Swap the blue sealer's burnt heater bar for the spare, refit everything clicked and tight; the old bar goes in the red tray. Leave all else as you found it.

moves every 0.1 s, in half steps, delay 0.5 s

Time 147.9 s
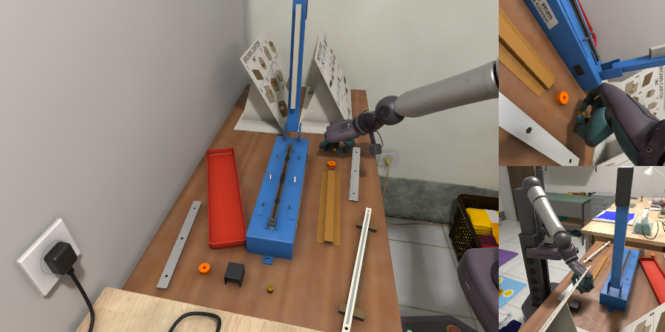C536 R564643461505591542402496521001t520535607i519557609m506545563r490543557l480538553e641546387

hold
hold
R500498500
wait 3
R500496498t501513493i502487492l500500501
Rt499500500i500499500l500500501
Rt500498500i499502500l501500500
R500496500t500495501i497505500l501500500
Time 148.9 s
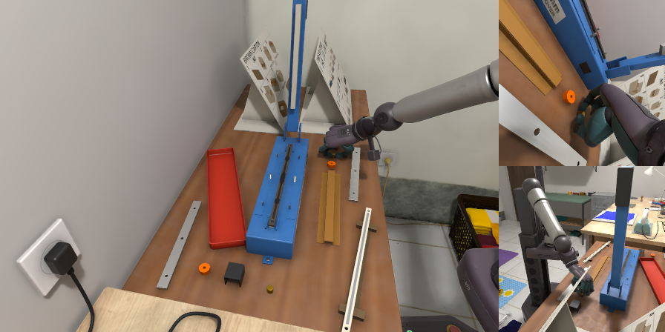C536 R564647462505590542402496521001t520535607i519557609m506545563r490543557l480538553e641547389

Rt500492500i499510499m500499503r500499502l500500501
Rt499495500i498507499m500499506l500500502
Rt499499499i499503498r501497504l500501504
Rt499501500m500500506r501497504
R501486496t499501500m500500506r500497504l501500502
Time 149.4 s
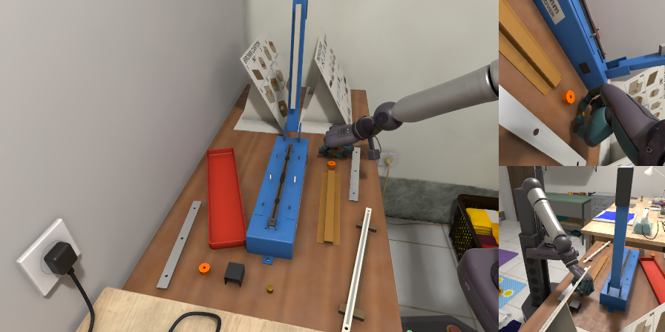C536 R563646461505590542402496521003t519534607i519558610m506545563r489543557l479538554e641547388

R499464492498500502500r500500502l500500502
R493438482493500503500r500500502
R486416467487500502500m500500501r500500502e507472452
R476410455484500501500m500500501r500500502l500501501e498470445
R469414449484500501500e492472446
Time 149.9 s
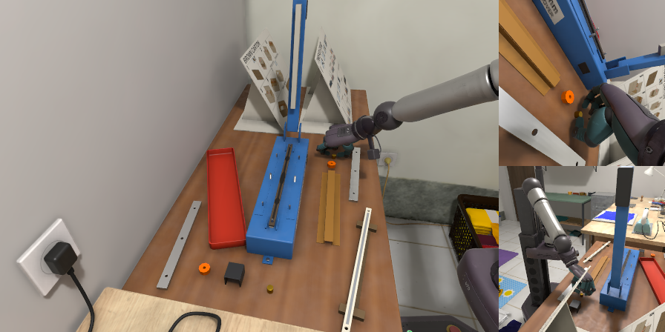C536 R563646462505590542402496521010t518529606i518565608m506544570r490540561l479539557e641547388

R472438456487500502500r500501501e493480460
R483462472r500501501e496488479
R492484486r500501501e498496491
R499496496e500500498
Re500502500
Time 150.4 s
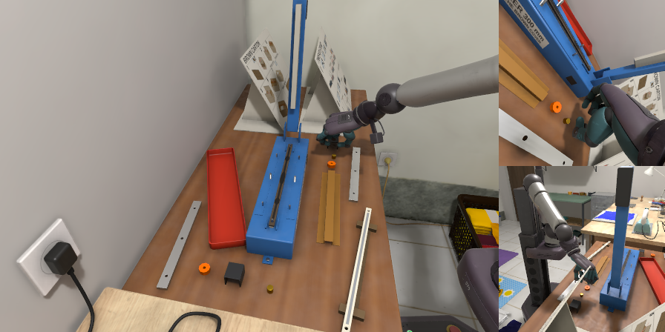C536 R561632456504593536402496522010t518529607i518565607m506544574r490539564l478539559e642543381

hold
Ri500500501
Rt500497504i499504506m500500504
Rt500487513i498516515m499503520
Rt500472517i501531516m498523542
Rt499467513i503534510m500554545
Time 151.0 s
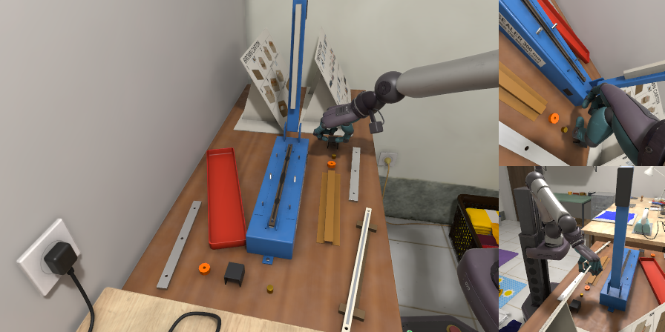C536 R557626451504595532402496522010t518529607i518565608m506544574r490540566l478539560e641541376

Rt499471504i507524502m501554530
Rt497484499i506510499m502541510
Rt498493498i504503499m501519500
hold
Rm500503500
Rt500499500
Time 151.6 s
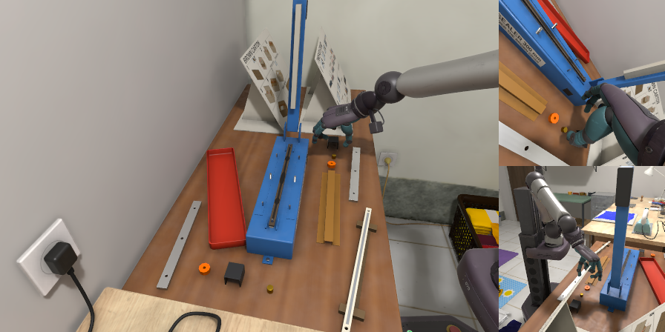C536 R558626452504595532402496522075t517499625i519600626m505577622r490540566l478539560e641541376

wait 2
R487494483496500501500t500514502i500493501m500492500
R469490468491500502500t500517502i500489501m500488500
R447484445487500502500t500515501i500491500m500489500
R432482430483500503500t500510500m500488500
R420480418481500503500t500510500i500495499m500488500
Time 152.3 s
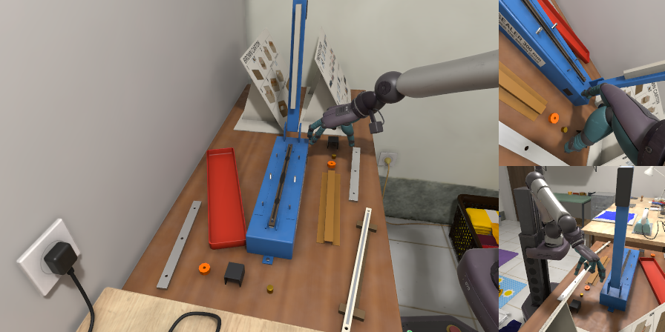C536 R558626452504595532402496522096t515487623i523603625m506606625r490540566l478539560e641541376

R415480411479500502500t500513500i500491500m500488500
R411480408477500502500t500512500i500490500m500488500
R412480406477500504500t500510500i500491500m500488500
R411482408477500504500t500509500i500490500m500488500
R415486411479500504500t500509500i500489500m500487500
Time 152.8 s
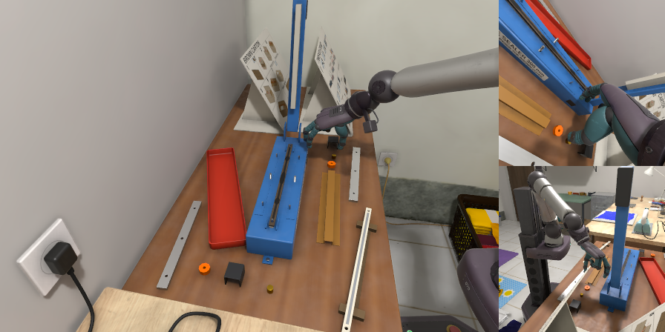C536 R550625444503596526402497522073t515505625i523592626m506593626r490540566l478539560e638540375

R421492420481500503500t500510500i500487500m500489500
R432498428483500503500t500504500i500487500m500494500
R449508446t500505499i500493499m500496499
R465516461t500504499i500496499m500497499
R482516478t501516495i499493497m500491497r500500498l501500498
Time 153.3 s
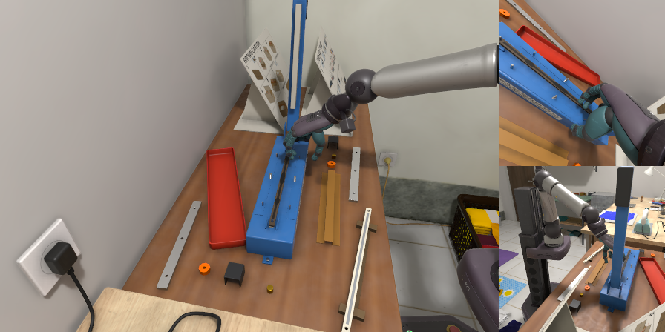C536 R532621425501599511403498522041t515521625i523579626m506574626r490540566l478539560e630540373

Rt500504499i500497499m500498499r499500500l501500500
Rt501513495i499492498m500494497r500500498l500500498
Rt499492503i501503502m500505502r500500501l500500501
Rm500504502r500500501
Rt499490503
